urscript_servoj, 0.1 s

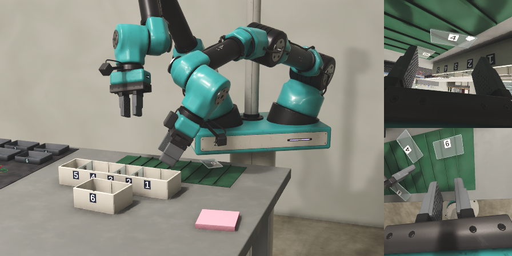R joints 16 15 120 -38 22 -138, 535 -474 136, 35 -3 -94, -46 -87 -15, 22. L joints -42 83 33 13 58 122, 660 -397 54, -4 -53 -84, 100 -8 0, 84. Camera 1993 -559 445, -96 16 -24, 17 99 0
servoj([0.2874, 0.2705, 2.0955, -0.6600, 0.3862, -2.4141]) # right
rq_move(196) # right
servoj([-0.7364, 1.4441, 0.5797, 0.2217, 1.0177, 2.1267]) # left
rq_move(27) # left

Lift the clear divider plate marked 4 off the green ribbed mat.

servoj([0.2871, 0.2714, 2.0941, -0.6591, 0.3880, -2.4147]) # right
servoj([-0.7383, 1.4492, 0.5752, 0.2164, 1.0143, 2.1274]) # left
